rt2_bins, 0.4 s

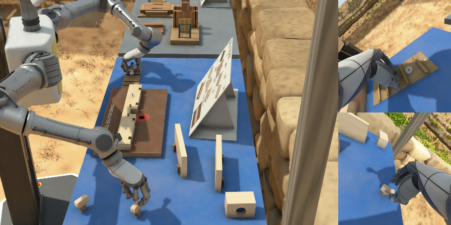R 341 -652 854, 0 0 -100, 75 -67 0, 33, tips 15 26 134, 26 75 136, 7 75 135, -11 44 71. L 463 292 804, 0 0 -100, 97 -26 0, 5, tips 17 -37 122, 18 -69 124, 7 -48 70, -11 -45 62. Camera 227 -1806 1923, 16 82 -54, 98 -20 -1

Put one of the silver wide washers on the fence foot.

0 128 128 128 128 128 128 173 128 128 128 128 128 128 128 128 128 128 128 128 122 80 152 128 127 82 255 128 129 128 128 128 128 128 128 131 128 128 129
